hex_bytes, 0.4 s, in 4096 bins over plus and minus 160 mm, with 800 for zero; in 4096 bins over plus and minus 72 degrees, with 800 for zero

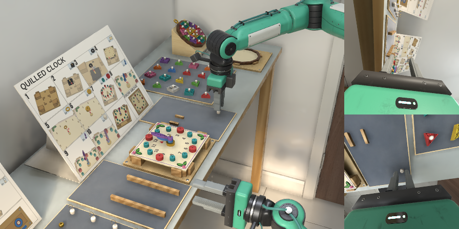R 130 728 1152, -1 100 0, 42 0 91, 19. L 44 709 736, -91 -1 41, 0 -100 -1, 44. Base. Camera 768, -1 55 83, 100 3 0

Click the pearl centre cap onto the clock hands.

80F8058D2800800800D41800800800800800800990800800800
